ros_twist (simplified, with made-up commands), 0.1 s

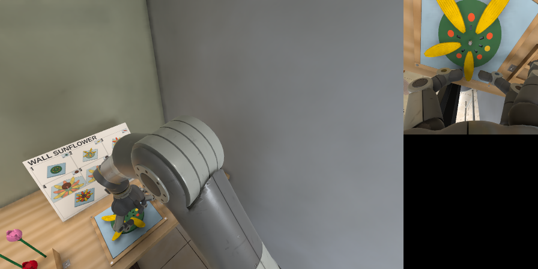R 411 370 60, -1 -4 -100, 82 -57 1, 30, tips 0 -28 158, 30 124 157, 0 26 161, -30 122 159. Base. Camera 27 146 751, 80 -10 -60, -13 -99 0

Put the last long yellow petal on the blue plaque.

twist: {linear: {x: 0.071, y: -0.097, z: 0.035}, angular: {x: 0.02, y: 0.00, z: 1.11}}
gripper: {position: 0.031}
thumb: {thumb_x: 0.000, thumb_y: 0.000, thumb_z: 0.000}
index: {index_x: 0.000, index_y: 0.000, index_z: 0.000}
middle: {middle_x: 0.000, middle_y: 0.000, middle_z: 0.000}
ring: {ring_x: 0.000, ring_y: 0.000, ring_z: 0.000}
cmd_vel: {linear: {x: 0.000, y: 0.000}, angular: {z: 0.00}}
